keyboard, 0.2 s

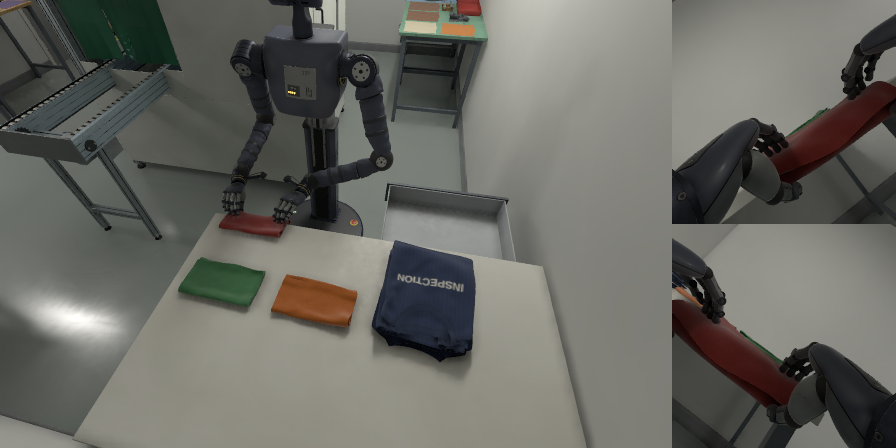R -402 948 893, 3 62 -79, 2 -79 -62, 50, tips 15 13 125, 21 77 125, 4 79 125, -12 78 121, -27 76 109. L -228 949 855, -37 62 -69, 29 79 55, 54, tips 15 -10 125, 21 -79 125, 4 -79 125, -13 -79 122, -26 -84 111. Base. Camera 1767, -1 75 66, 100 1 0

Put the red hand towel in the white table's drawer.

R> r1 s1 x9 thumb 0 3 0 index 0 -3 0 middle 0 -3 0 ring 0 -3 0 little 0 -2 0 L> a1 r3 s1 x8 thumb 0 -3 0 index 0 3 0 middle 0 3 0 ring 0 3 0
